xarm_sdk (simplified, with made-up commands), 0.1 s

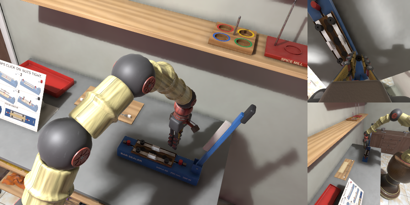R 659 -165 123, 0 0 -100, 95 -31 0, 19. Base. Camera -121 -322 1081, 69 25 -68, 42 -90 9
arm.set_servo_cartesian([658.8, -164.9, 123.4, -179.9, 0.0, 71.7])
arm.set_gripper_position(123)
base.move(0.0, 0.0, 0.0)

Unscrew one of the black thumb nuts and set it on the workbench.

arm.set_servo_cartesian([673.8, -166.2, 123.8, -179.8, 0.0, 41.1])
arm.set_gripper_position(60)
base.move(0.1, 0.0, 0.0)
